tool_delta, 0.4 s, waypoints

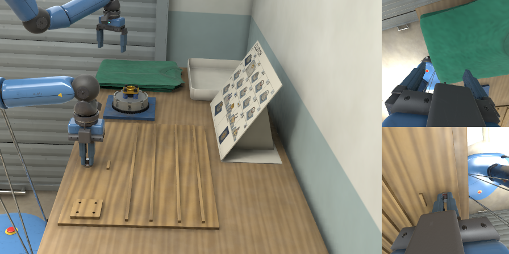R -247 747 1210, 0 100 0, -100 0 -5, 12. L -278 640 1919, 0 100 0, 94 0 -35, 94. Base. Camera 777, 3 46 89, 100 -7 0

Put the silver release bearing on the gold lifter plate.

R500500493500500500488 B500500500
